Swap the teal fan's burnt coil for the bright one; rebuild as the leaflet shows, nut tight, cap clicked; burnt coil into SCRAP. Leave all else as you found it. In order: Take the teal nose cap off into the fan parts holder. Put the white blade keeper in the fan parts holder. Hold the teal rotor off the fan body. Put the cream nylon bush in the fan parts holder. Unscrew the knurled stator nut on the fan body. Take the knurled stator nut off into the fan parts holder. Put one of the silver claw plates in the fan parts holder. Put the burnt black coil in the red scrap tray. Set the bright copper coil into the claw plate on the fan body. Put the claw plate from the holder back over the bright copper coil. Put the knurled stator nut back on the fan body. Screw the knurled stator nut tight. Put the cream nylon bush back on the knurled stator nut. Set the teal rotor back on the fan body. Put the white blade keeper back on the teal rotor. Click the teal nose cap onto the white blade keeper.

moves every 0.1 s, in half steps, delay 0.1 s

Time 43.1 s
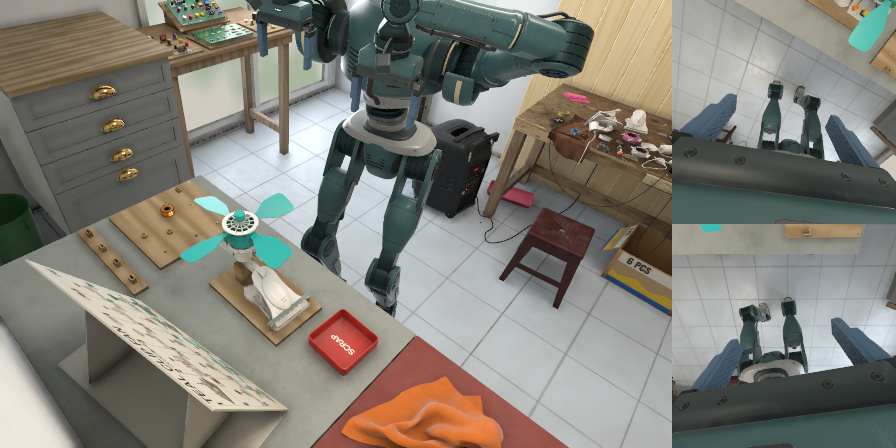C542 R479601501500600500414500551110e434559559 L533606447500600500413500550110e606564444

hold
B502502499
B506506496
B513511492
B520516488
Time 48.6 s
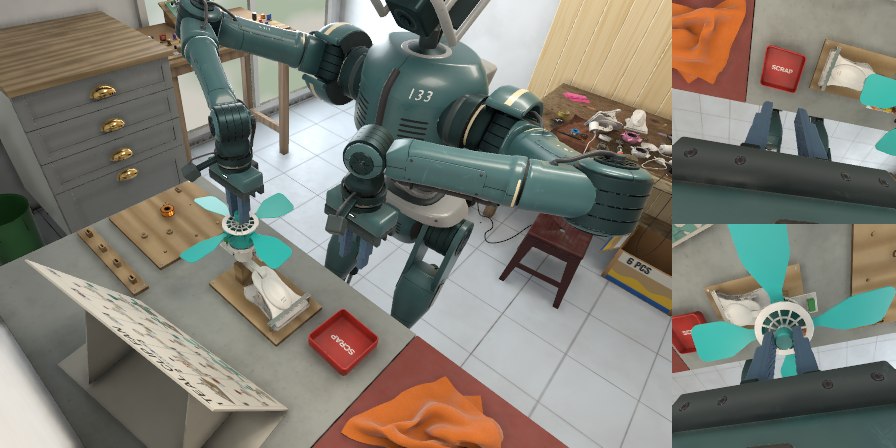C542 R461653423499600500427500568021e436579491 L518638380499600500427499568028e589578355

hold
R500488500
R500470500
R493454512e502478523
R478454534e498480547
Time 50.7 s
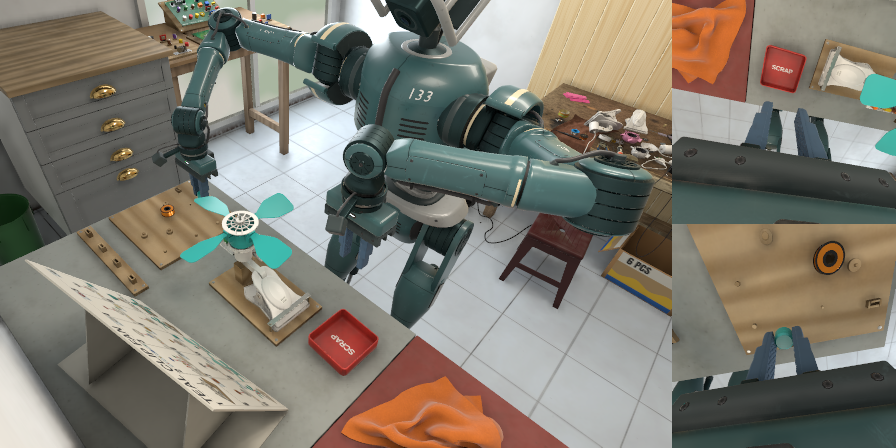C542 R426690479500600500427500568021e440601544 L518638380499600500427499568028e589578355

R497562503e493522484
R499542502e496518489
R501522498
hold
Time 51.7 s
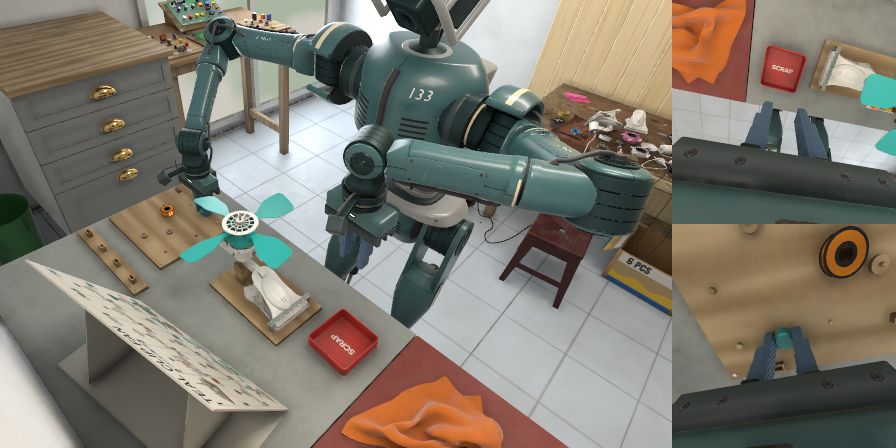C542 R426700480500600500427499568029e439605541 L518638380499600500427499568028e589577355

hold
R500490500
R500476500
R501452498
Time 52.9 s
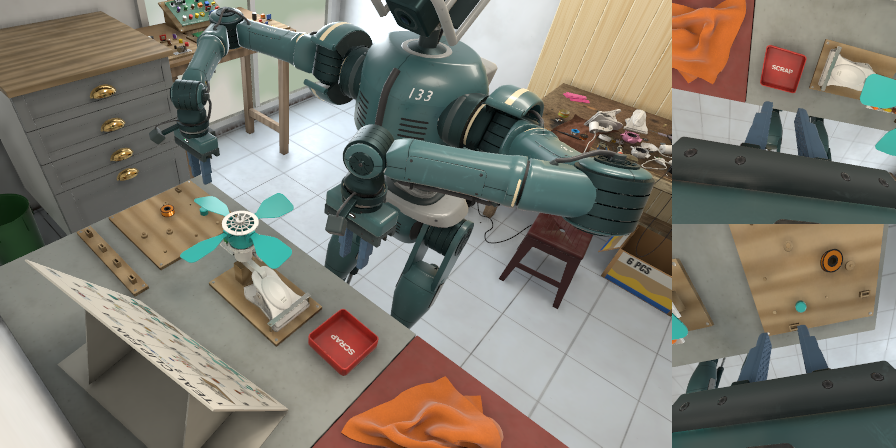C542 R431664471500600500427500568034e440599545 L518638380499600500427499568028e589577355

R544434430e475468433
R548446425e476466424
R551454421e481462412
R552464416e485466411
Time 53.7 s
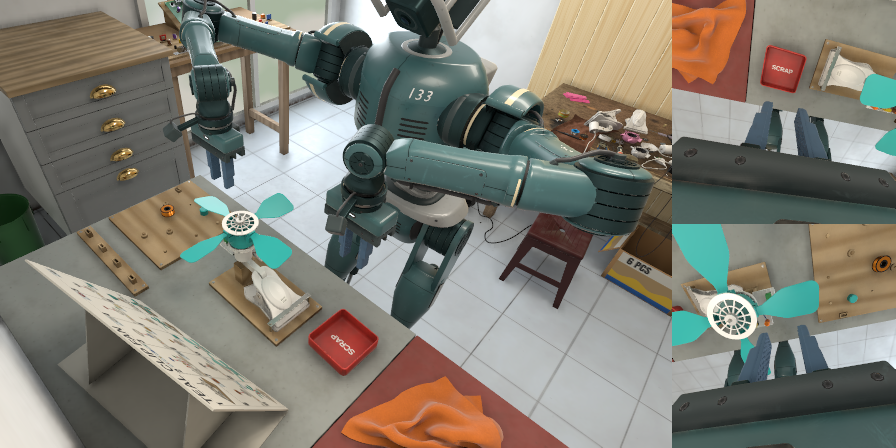C542 R452643438500600501427499568034e433584509 L518638380499600500427500568028e589577355

R542534436
R527550457498500499500
R509562482
R500554497e498518493
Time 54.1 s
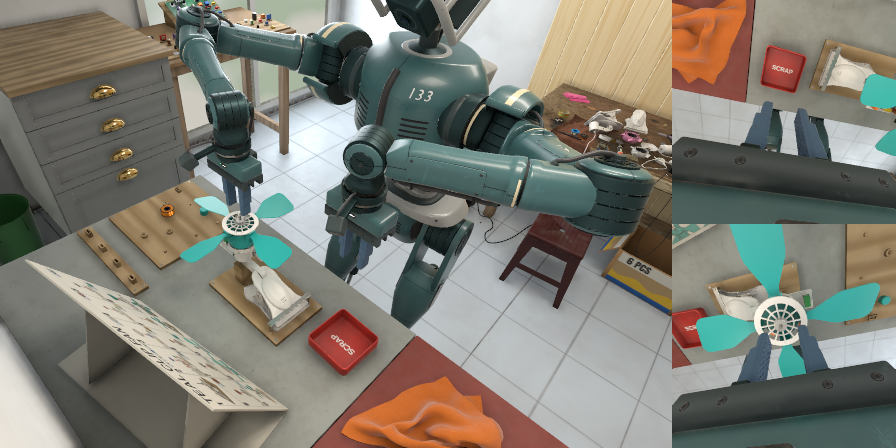C542 R461649423500600501427499568034e434586492 L518638380499600500427499568028e589577355

R499526502
hold
hold
R500500500
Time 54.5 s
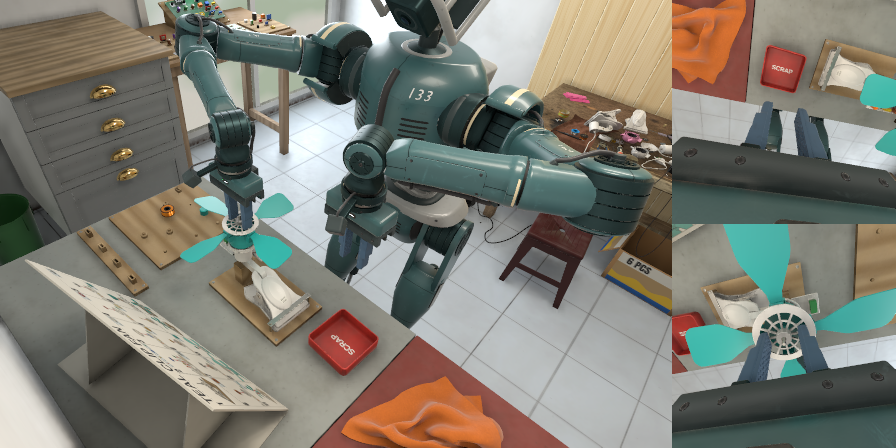C542 R461656423500600500427500568034e434588491 L518638380499600500427499568028e589577355

R500500500500500500466
hold
hold
hold
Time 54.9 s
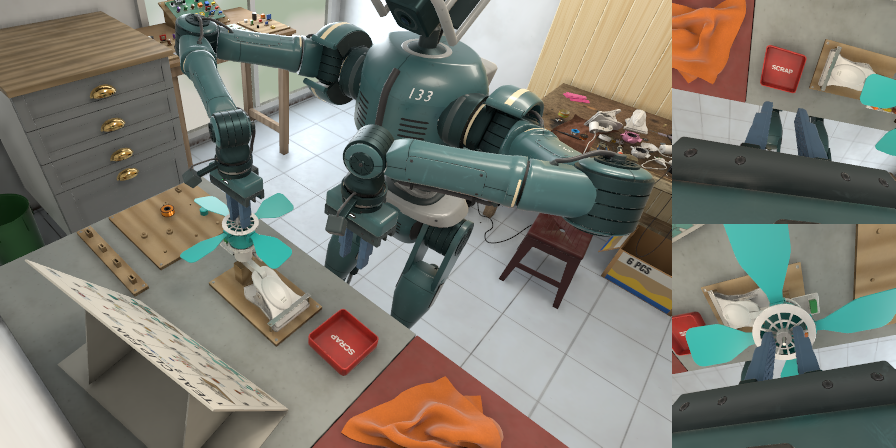C542 R461656423500600500427500568018e434588491 L518638380499600500427499568028e589577355

hold
hold
R500482500 L492490507
R500452500 L475474518500498500500
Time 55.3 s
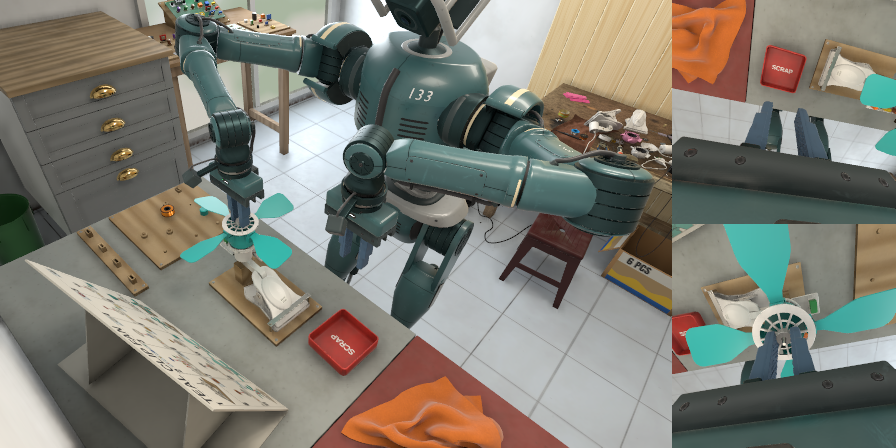C542 R461656423500600500427500568017e434588491 L518638380499600500427499568028e589577355

R488440508500502500500 L454468535
R469452519500506500500 L433474551
R445472533500510500500 L422484561e406476530
R424490546500512500500 L418492563e404480536
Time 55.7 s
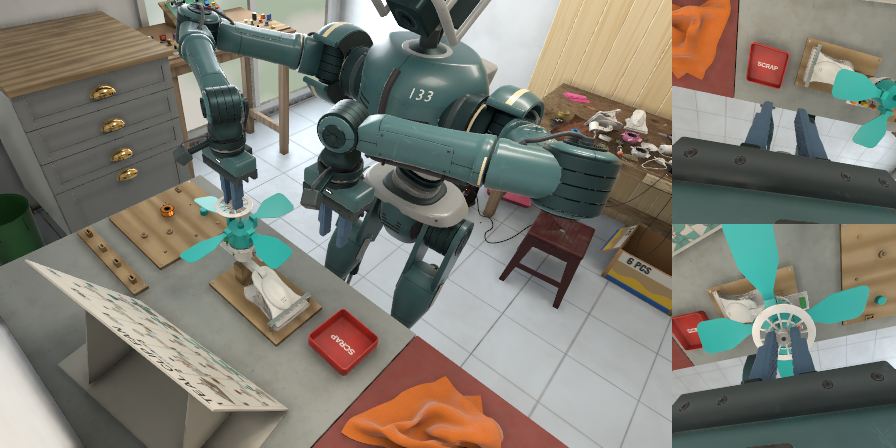C542 R455645427500600500429500571017e433584498 L505632390500600500426500568028e572572359

R413502553500512500500 L418498563500500500500e406488540
R410512553500510500500 L418504563e408498544
R410518553502510501500 L420510561e413504548
R412522555502512501500 L420514561e413508553
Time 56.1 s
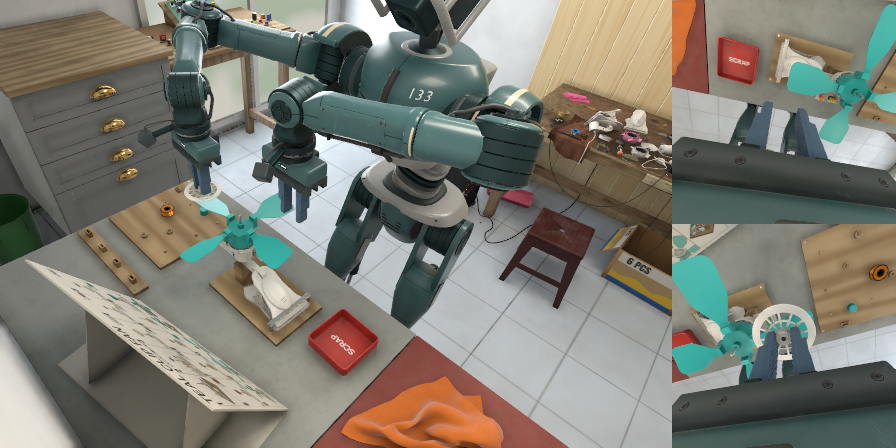C542 R436647439500600500436500576017e432588513 L487632403500600500426500568028e552571369

R415528554500512500500 L421518562e419512555
R414532552500510500500 L422524561e422522558
R414536552502510501500 L425534558e428526560
R417540551500512503500 L429544553
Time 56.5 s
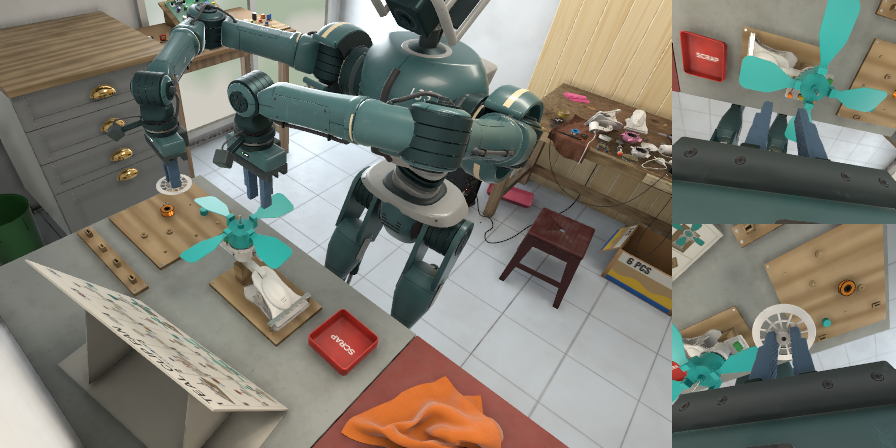C542 R418653450501600501442500582017e433592523 L470637416500600500426500568028e535575381

R418544550499512502500 L443550541
R423550548499510502500 L464550525
R425556545500510500500 L484538510
R429562543502512501500
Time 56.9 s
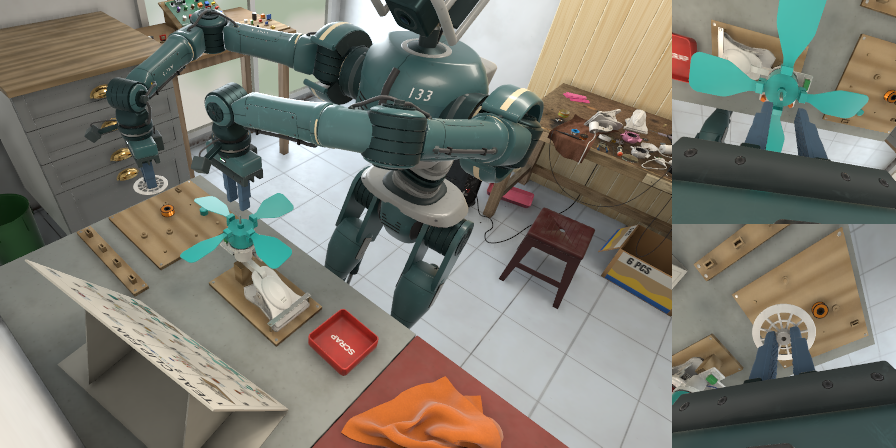C542 R403663460501600500448500585017e433596526 L461646423500600500426500568028e528581389

R433568541500512503500 L498504499
R441576537499510502500e497522487 L498500499500500500500
R450584529499510502500e496522479 L500500500
R458590523500512503500
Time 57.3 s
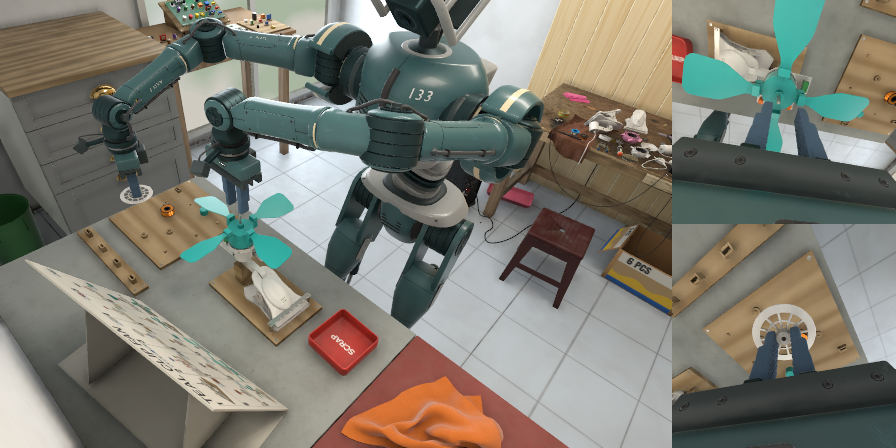C542 R388681469501600500456500590017e432602524 L461648423500600500426500568028e527582389

R472588516500512500500
R485576509500510500500
R495558503499508502500
R500540500
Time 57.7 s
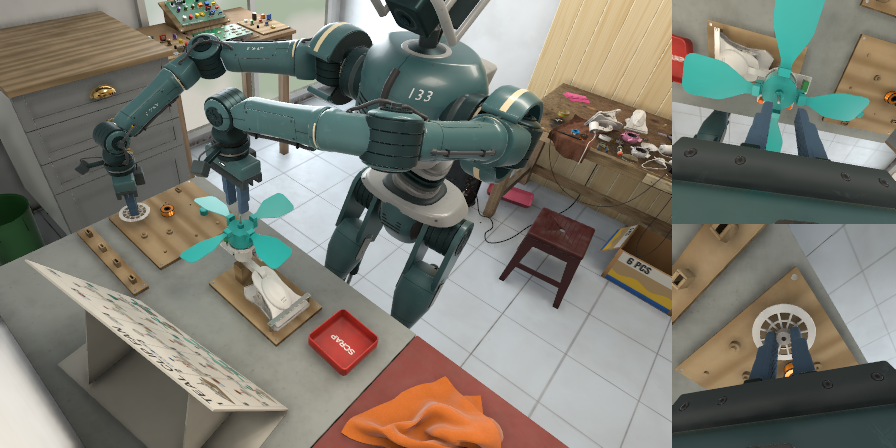C542 R384696472501600501463500593017e432608519 L461648423500600500426500568028e527582389

R501524498
hold
R500502500
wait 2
L503532493
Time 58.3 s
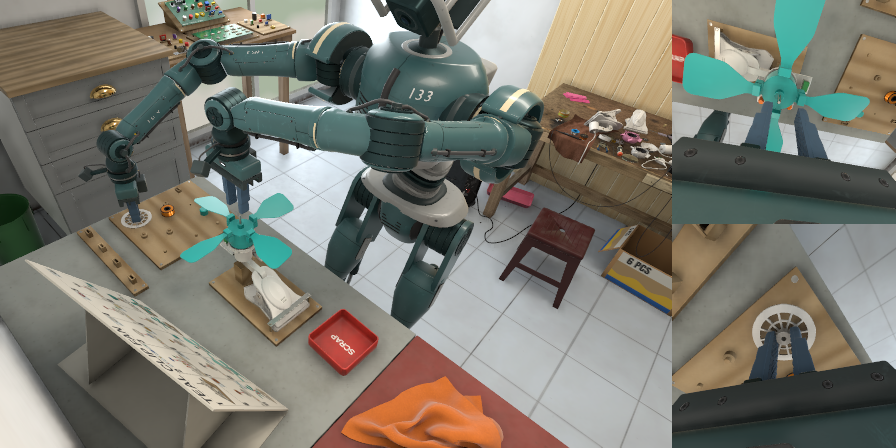C542 R384700472500600500464500593017e432611518 L461648423500600500426500568028e527582389

L506560487
L503558490
L501540496
L500522500
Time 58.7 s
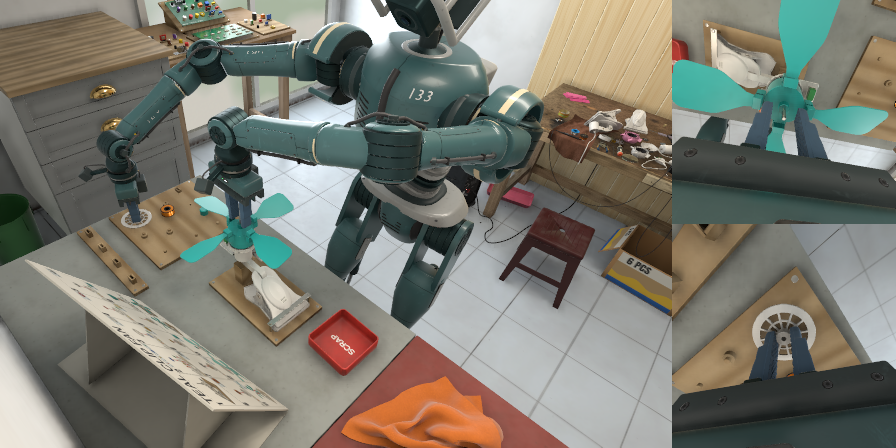C542 R384700472500600500464500593017e432611518 L462657421500600500426500568028e527587387

hold
hold
hold
R500502500500500500515 L500500500500500500471
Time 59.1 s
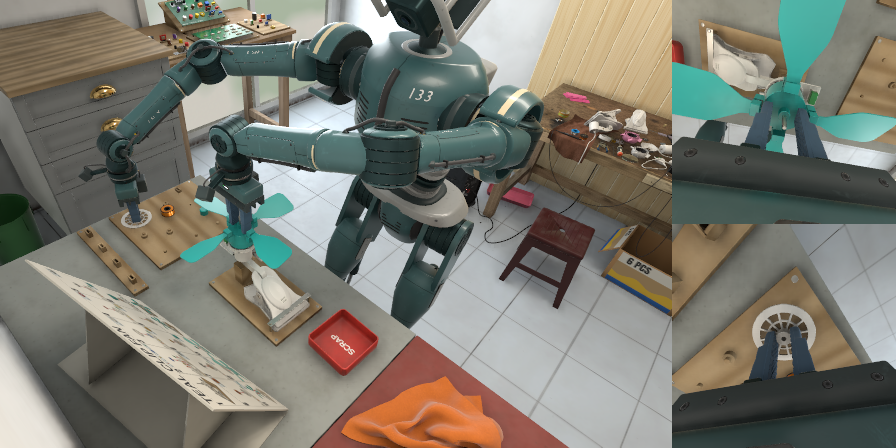C542 R384700472500600500464500593017e432611518 L462660421500600500426500568028e527588387

hold
hold
hold
hold
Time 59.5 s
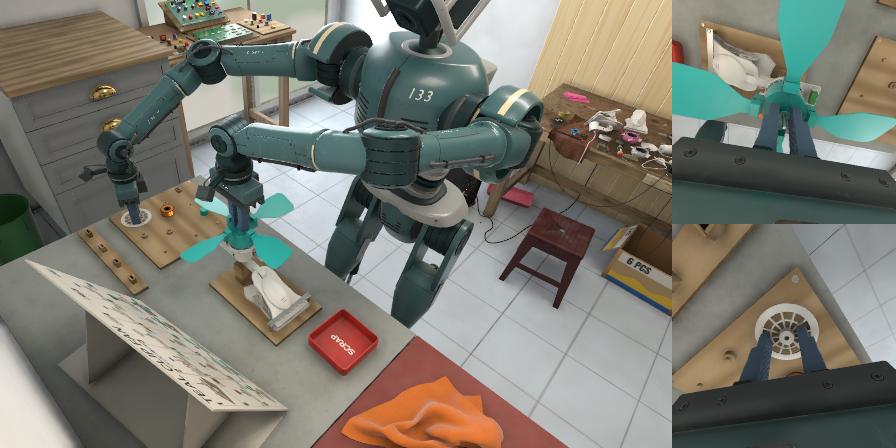C542 R384700472500600500464500593032e432611517 L462660421500600500426500568013e527588387

hold
R500494500 L500486500
R500478500 L499462502
R503450497500504500500 L499442502
R511418493500510500500 L500434500
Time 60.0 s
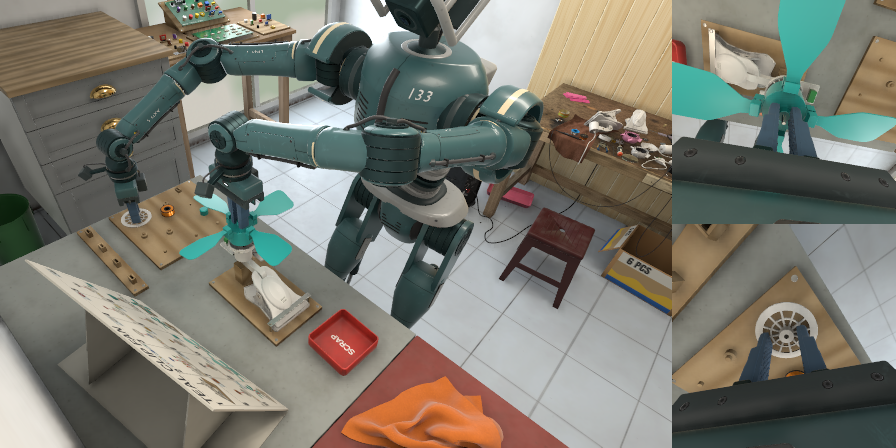C542 R384697472500600500464500593032e432609519 L462654421500600500426500568013e527585387

R521404486500514500500 L500434500
R536402478500516500500 L500434500e507464508
R549408468501516498500 L511440493e515464497
R560416461501516498500 L529452477e529468477
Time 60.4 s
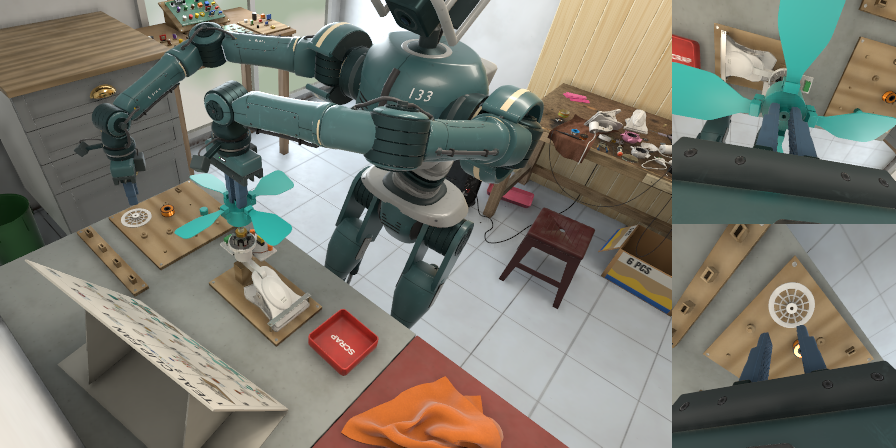C542 R388679469499600500473500596032e433602525 L462642421500600500426500568013e529579388

R569426456501516498500 L550466458
R576434454500516497500e501472498 L567474443
R582440450500516497500e501472493 L577480437
R584448447500516500500e498478483 L581484435
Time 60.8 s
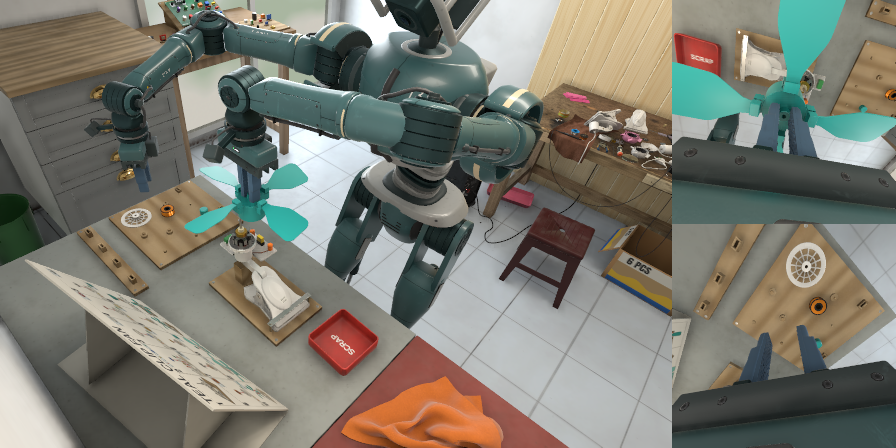C542 R403663460500600500485500599032e433596527 L472633413499600500426500568013e538573379

R587456447500516500500e497478475 L581488432
R587460447500518497500 L581490432
R588464445500518497500 L581494432
R591468442501516498500 L581494432
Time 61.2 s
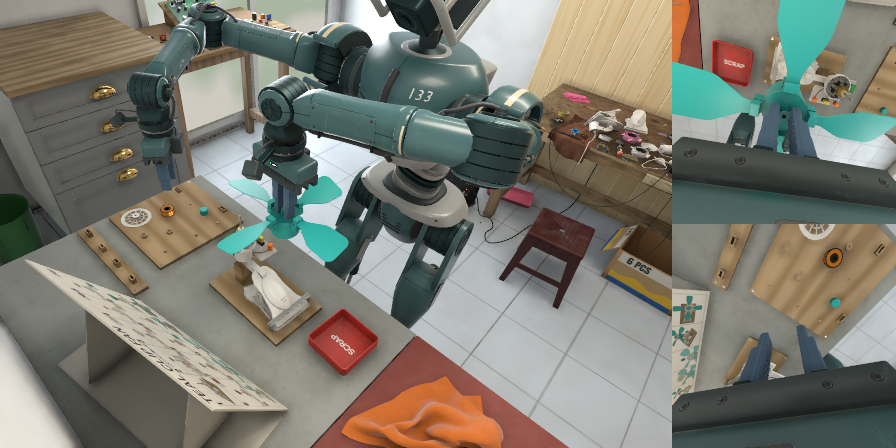C542 R423651447500600500499500600032e433590519 L492631397499600500426499568013e561572363

R593474442501516498500 L581496432e593504465
R593480442500516500500 L581496432e595506472
R592486443498516499500 L580498433e596512477
R593492442498516499500 L580498433e594518483
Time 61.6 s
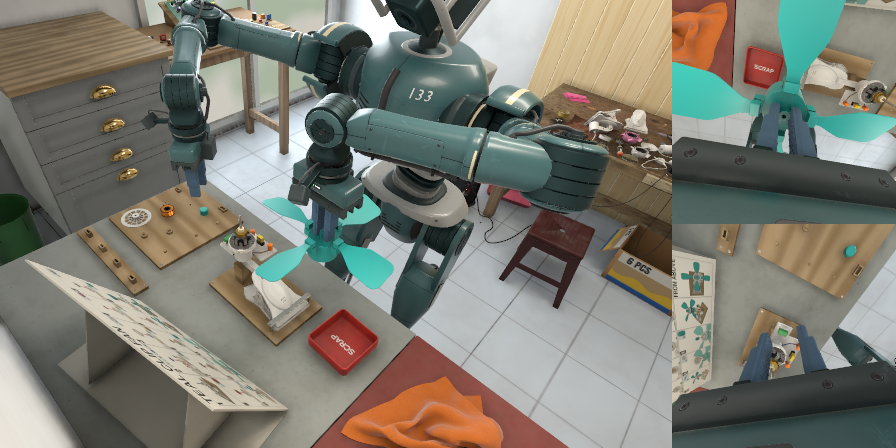C542 R443646434499600501511500599032e433585505 L509630382500600500426499568013e582574357

R586504448500516500500 L580498433e594520489
R570520459501516498500 L581500432e592524495
R544538474500512497500 L580502433e591528499
R517558488498506499500 L580502433e586530505
